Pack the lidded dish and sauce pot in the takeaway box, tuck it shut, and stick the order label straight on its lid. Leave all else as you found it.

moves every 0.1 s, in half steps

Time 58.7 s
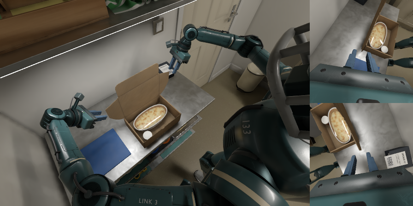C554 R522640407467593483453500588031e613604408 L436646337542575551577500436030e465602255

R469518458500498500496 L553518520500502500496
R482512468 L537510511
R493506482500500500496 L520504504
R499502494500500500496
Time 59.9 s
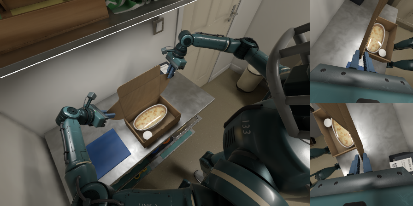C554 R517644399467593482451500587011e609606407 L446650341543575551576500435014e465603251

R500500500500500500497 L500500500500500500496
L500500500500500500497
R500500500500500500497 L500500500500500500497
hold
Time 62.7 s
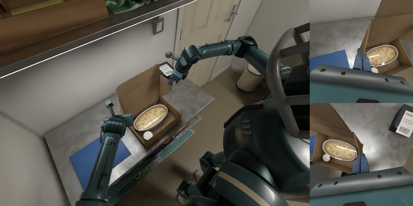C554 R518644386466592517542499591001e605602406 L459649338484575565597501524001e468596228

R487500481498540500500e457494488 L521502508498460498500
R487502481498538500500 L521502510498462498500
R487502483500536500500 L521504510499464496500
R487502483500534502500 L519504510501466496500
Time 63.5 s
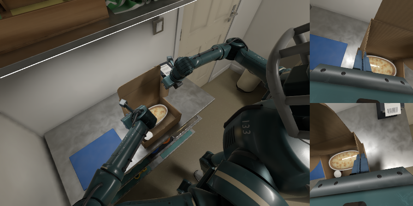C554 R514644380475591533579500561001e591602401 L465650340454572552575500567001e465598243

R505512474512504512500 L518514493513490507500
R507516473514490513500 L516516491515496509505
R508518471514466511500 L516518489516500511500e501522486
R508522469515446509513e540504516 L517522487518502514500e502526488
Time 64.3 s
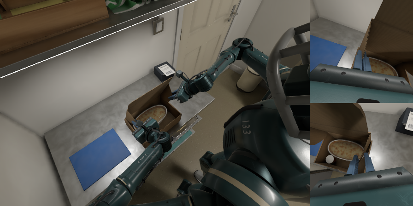C554 R520653369445579527536494593020e605605406 L472657334437542565570495571002e466611240

R523536474509422498500e577502514 L513534486523500519500
R523538476509430498503e563498510 L509536485523500519500
R522540478507436497500e548494505 L509538485521504520500
R522536482506446499507 L505538485518506522500
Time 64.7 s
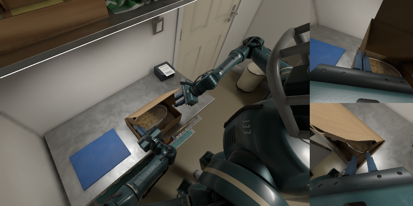C554 R525659364439579504491488599027e618605408 L475663331433523571571494570002e469620240

R517530487504456499500 L502532488514506521500
R512524490504466499506 L500526490509506518500
R507516493504478499500 L499518494506506511500
R505510495502486500500 L499512496503504507500
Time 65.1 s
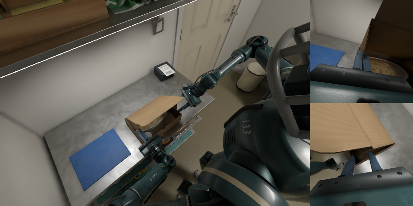C554 R528666361441580488461485591041e622604408 L476669329435504576576498565002e470626239

L500506498500500502505
R500502500 L500504500
L500502500498500498500
hold
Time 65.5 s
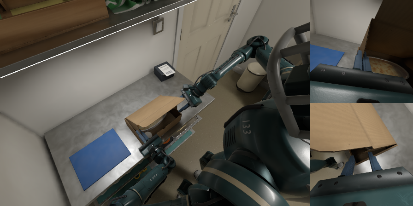C554 R529666361441580486459485590041e623604408 L476669328435502576576498565001e471626239

hold
hold
R504496503
R509490508500500498500
R519470520503498494500
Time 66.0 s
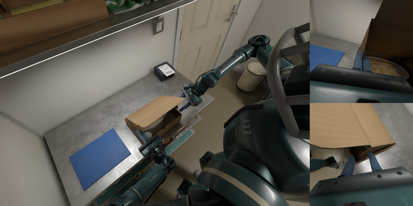C554 R530665362442580487459485590041e624603408 L476669328435502576576498565001e471626239

R525448529506496489503
R522416537512494482500
R512392535515494474507
R499378524518492471500e465408489
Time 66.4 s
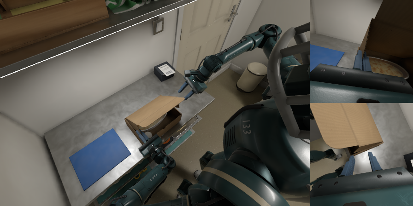C554 R534646370454589492453483587041e627591408 L476669328435502576576498565001e471626239

R484374509518490469513e438406482
R460396484518492469500e402412471
R440424460518492469508
R426470439518492469500
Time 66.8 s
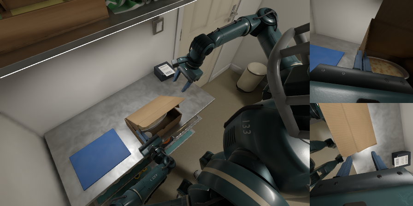C554 R525626365475597502443484581058e608573403 L476669328435502576576498565001e471626239

R420506428517492473500
R434530439514494478500
R450532454511496484500
R472524476506498491500e449500466
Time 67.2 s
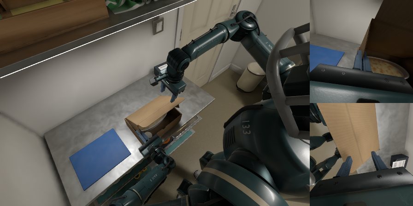C554 R512631353490599511438486577058e582570390 L476669328435502576576498565001e471626239

R486514489503498496500
hold
R498502500
hold
hold
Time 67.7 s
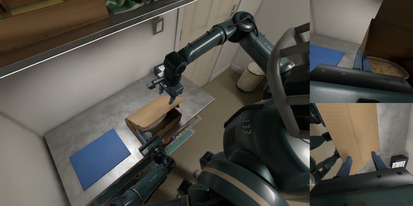C554 R511633353491599511437486577058e579570388 L476669328435502576576498565001e471626239

R504506501
R508514500
R513524496
R516530493
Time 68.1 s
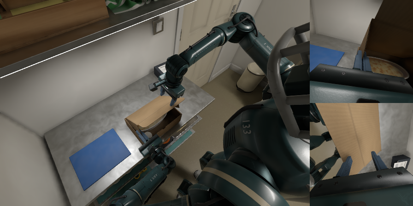C554 R513635352491599511437485577058e579571389 L476669328435502576576498565001e471626239

R516536489
R515538486
R510542488502500500500
R507544493506500503500
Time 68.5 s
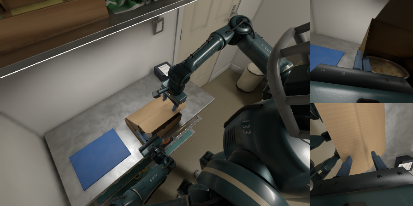C554 R516643350490599511438485577058e579574389 L476670328435502576576498565001e471626239

R502542498518500514500e490492488
R500534502530500524500e486480479
R495526507537500529500
R492524511534500527500
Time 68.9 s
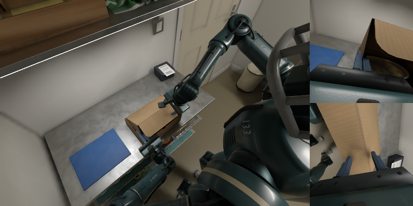C554 R515650350474591532443459571058e576571386 L476670328435503576576498565001e471626239

R486526518
R481528523498500498500
R479528525488500490500
R481524523488500490496
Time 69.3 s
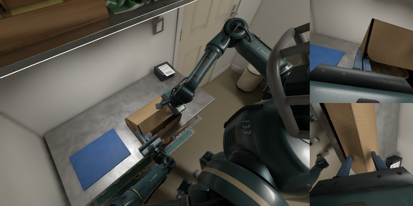C554 R512656354475592531442460571058e574574386 L476669328435503576576498565001e471626239

R486516518500500500500
R487506516514500511483
R492502509518500514500e490486486
R495502505512500510500 L500500500500500500514
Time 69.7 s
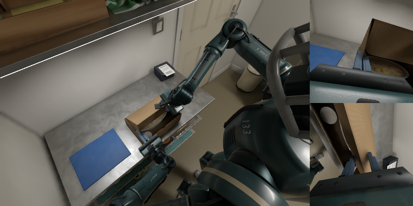C554 R510657357469587538445451568038e573575385 L476669328435503576576499565001e471626239

R498502500505500505500 L500500500
R498502500502500502500
hold
L500502498
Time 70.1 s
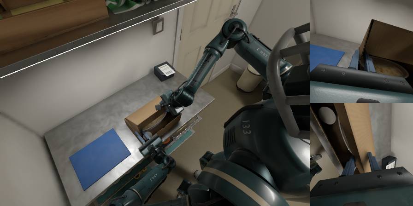C554 R510657357468586540446449567038e572574384 L476669328435503576576499565015e471626239

L506502491
R500502500502500500500 L512502478
R503508496506500503500 L528500458e504500478
R505514495509500508500 L540500440e506500471
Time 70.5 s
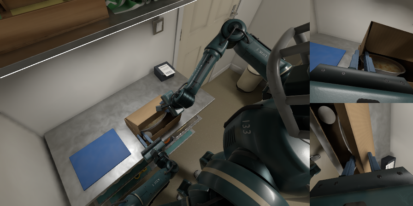C554 R510658357467585542446447565038e572574384 L480669322435503576576498565015e471626237

R508524491512500510500 L537500423500498500500e512502447
R510532488518500514500 L518496416500494500500e520498428
R513540484519502516500 L473490428500484500500e514484436
R514544482514502513503 L430486448502476500500e506472458
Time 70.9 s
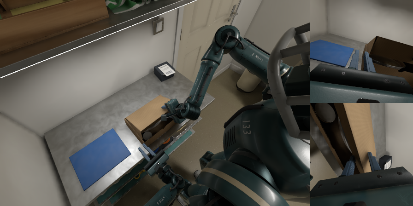C554 R512665354459575552453434558038e566577379 L479668306430504571571498571015e474625224

R514540482500500500500 L415486476502472500500
R513532484484500487505 L424488494500474500526
R514524482466500473500 L449494501498482500500
R515518483458500466503 L471496501500490500530
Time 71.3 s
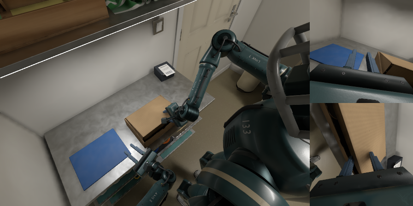C554 R515671350468586540446449567051e566582380 L466666305419503559559498581034e474622222

R515516483457500468500 L489498502
R514518482464500473510
R513522484475500481500
R508526487486500489511e501516504
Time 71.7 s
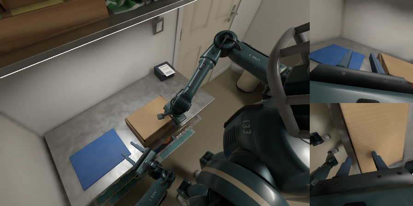C554 R518674347483596521439473575061e571586386 L465666305419503558558498581051e474622223

R508530491493500495500
R503528496498500498504
R502524498
R500518498498500500500
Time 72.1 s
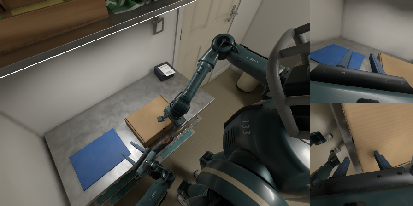C554 R519680346486597518439477576073e570589386 L465666305419503558558498581051e474622222

R500512498
R500510500496500497500
hold
hold
R502512498
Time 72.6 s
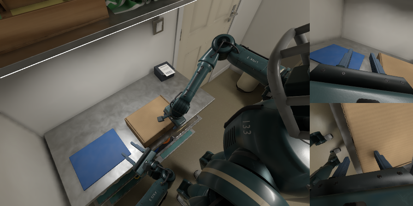C554 R519680346486597517439478576074e570590386 L465666305419503558558498581051e474622223

hold
hold
L498502502
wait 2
L498500500
hold
R502508500
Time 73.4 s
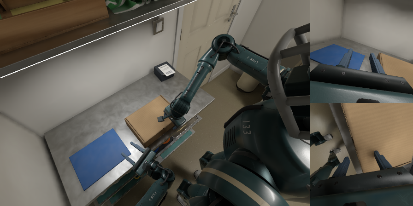C554 R519680346486597518439477576074e570590386 L465666305419503558558498581051e474622222

R502502500
R502486511
R505464529500500498500
R505450560506500503500
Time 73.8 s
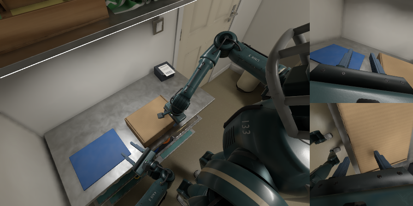C554 R519675350486597518439478576073e572588388 L465666305419503558558498581051e474622222

R507452591511502508500e556458537
R509466614514504511497e562464538
R511480626516506511500e564474537
R512490632520506514487
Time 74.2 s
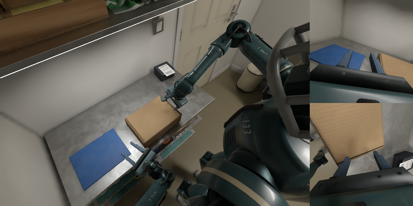C554 R521669374480594528443465575066e584581396 L465666305419503558558498581051e474622223

R511496634520506514500
R512502630520504514482
R510506630520504514500e563530532
R512508632520506514491e562540530
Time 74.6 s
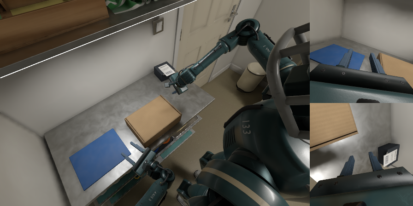C554 R523669398472587540449451571044e598583403 L465666305419503558558498581051e474622222

R511508634520506514500e560546526
R512508630520506514500e553542520
R513510627520506512500e540534514
R510508610518504512500e533526508
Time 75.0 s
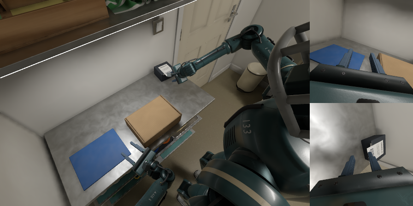C554 R526671429466577554458436564040e609591407 L465666305419503558558498581051e474621223

R508508589515502509500e527538507
R505504562509502508500
R506502536505502505500
R501502514
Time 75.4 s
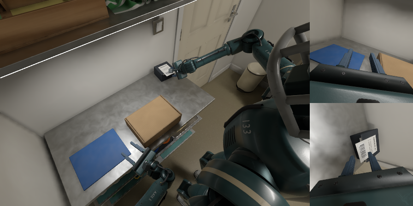C554 R527672440463572559462431561040e613596408 L465666305419503558558498581051e474622223

hold
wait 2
R500500500
R499504504
R496512511
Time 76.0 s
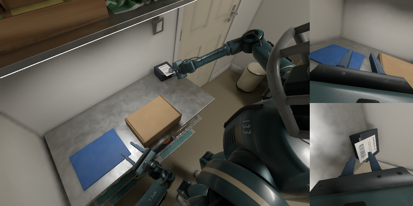C554 R527673441463572559462430561040e613597408 L465666305419503558558498581051e474622223

R493520517
R490524521
R488524520
R491516517
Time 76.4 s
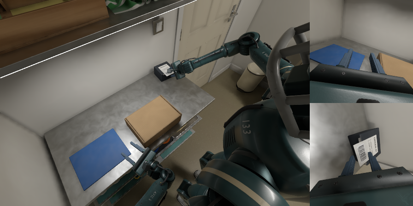C554 R525677445463572559462430561040e610600407 L465666305419503558558498581051e474622223

R492506513
R494492509
R495486507500500500460
R497484506
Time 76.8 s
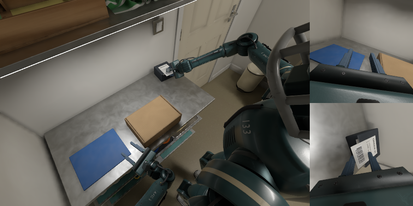C554 R524677447463572559462431561035e609600407 L465666305419503558558498581051e474622223

R497486507
hold
hold
hold
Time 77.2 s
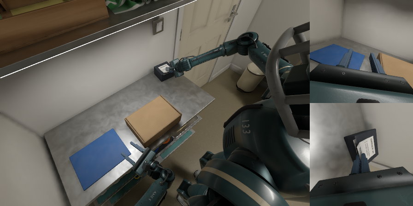C554 R523676448463572559462431561003e609599407 L465666305419503558558498581051e474622223

hold
hold
hold
R500494500
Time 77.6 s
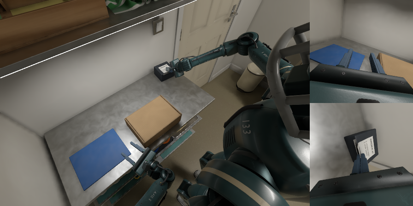C554 R523675448463572559462430561000e609599407 L465666305419503558558498581051e474622223

R500484498
R499462494
R497442483e510460500
R488422465
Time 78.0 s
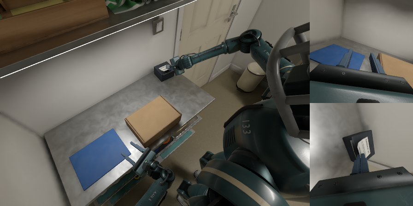C554 R523670447463572559462430561000e611595407 L465666305419503558558498581051e474622223

R484422444
R476434420502498500500
R473454403504498503500
R469472392504496503500e463478489
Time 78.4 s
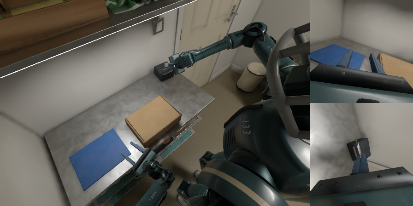C554 R520656433462571559462430560000e609588406 L465666305419503558558498581051e474622222

R468484390504496503500
R468494390504496503500
R468500388504496503500
R468502388504494503500
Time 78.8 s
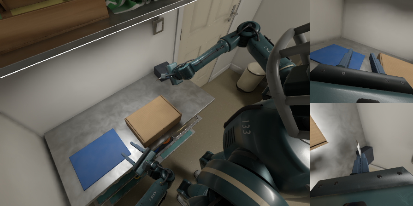C554 R512652407459568561462427556000e598586403 L465666305419503558558498581051e474622222

R469504386504494503500e428502470
R467504386504496503500e418504460
R468506388504496503500e421506457
R468506388504496503500 L499498504498502498500
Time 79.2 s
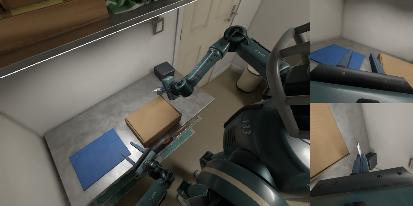C554 R506653384455565561461424553000e582587396 L465666305419503558558498581051e474622223

R468506388506494503500 L500494510495504493500
R471506395504494503500 L498488524490512486500
R472506399504496503500 L497484540486518479484
R478504423504498503500e447512445 L500484555481524472500
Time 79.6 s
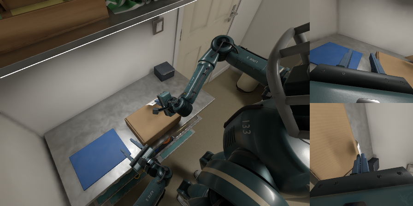C554 R499654361452562561461422549000e567591384 L464664310424515564564498577050e473617220

R484504442e463502456 L504486566478528467460
R491502470e482502476 L509488573476530465466e489456502
R495502485500498500500 L512492576474532463468
L515498574474532463500
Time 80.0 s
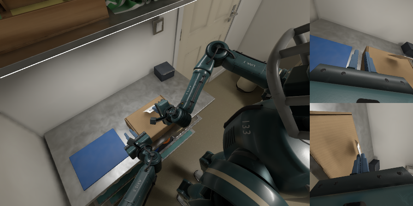C554 R497655353451561562461421548000e562592377 L465662322442539572576493565018e471608220

L517504572474532463500
L519504571476532463500
L520504567476530465500e477448569
Re500500500 L517506552481524470500e483446566
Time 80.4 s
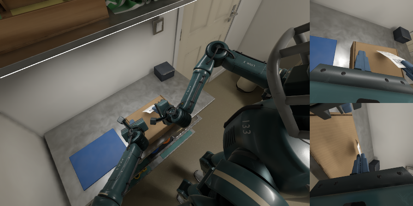C554 R497655353451561561461421548000e562592377 L469662339476565572586480547000e467599231

L513504541486518477500
L508504522490510486500
L504500511495504493500
L502502502
